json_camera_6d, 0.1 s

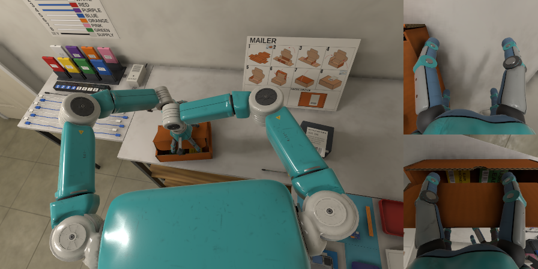R -67 15 912, 12 33 94, -72 -62 31, 126, tips 0 -72 123, 73 0 123, 0 72 124, -72 0 124. L -121 -93 1025, 12 19 97, -74 -64 22, 126, tips 0 73 123, 73 0 123, 0 -76 121, -73 0 123. Base. Camera 1653, -13 -47 -87
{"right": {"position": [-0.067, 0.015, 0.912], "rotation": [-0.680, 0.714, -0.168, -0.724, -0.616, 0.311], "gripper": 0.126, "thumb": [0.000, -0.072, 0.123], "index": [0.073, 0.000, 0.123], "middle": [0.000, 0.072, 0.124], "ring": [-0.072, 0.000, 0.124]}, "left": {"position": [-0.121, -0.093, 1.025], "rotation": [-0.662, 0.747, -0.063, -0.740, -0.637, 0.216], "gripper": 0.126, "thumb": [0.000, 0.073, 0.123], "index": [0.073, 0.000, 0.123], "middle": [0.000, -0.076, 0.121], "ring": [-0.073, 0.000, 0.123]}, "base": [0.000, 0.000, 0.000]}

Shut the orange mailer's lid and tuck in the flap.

{"right": {"position": [-0.066, 0.026, 0.914], "rotation": [-0.686, 0.697, -0.210, -0.718, -0.599, 0.356], "gripper": 0.117, "thumb": [0.000, -0.072, 0.123], "index": [0.070, 0.000, 0.125], "middle": [0.000, 0.058, 0.128], "ring": [-0.056, 0.000, 0.128]}, "left": {"position": [-0.120, -0.092, 1.025], "rotation": [-0.665, 0.744, -0.061, -0.736, -0.641, 0.217], "gripper": 0.126, "thumb": [0.000, 0.073, 0.123], "index": [0.073, 0.000, 0.123], "middle": [0.000, -0.080, 0.120], "ring": [-0.073, 0.000, 0.123]}, "base": [0.000, 0.000, 0.000]}
